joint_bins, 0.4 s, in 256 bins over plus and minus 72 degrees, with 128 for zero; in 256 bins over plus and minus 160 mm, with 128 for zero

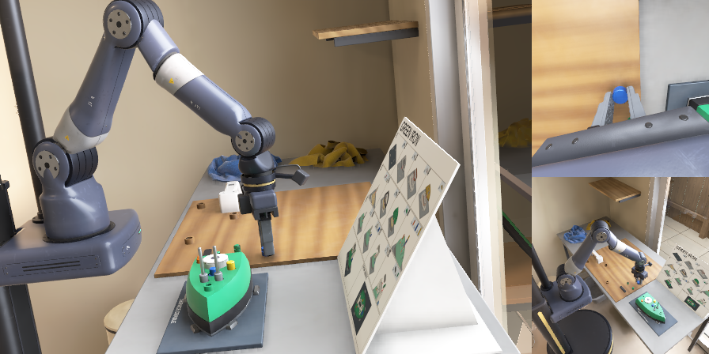R joints 23 46 85 0 49 -33, 499 -187 830, 0 0 -100, 18 -98 0, 25. Torso joints 467. Base. Camera 591 -1496 1269, -6 97 -22, 99 3 -12

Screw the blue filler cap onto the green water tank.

136 119 122 128 143 96 32 128 128 128 128
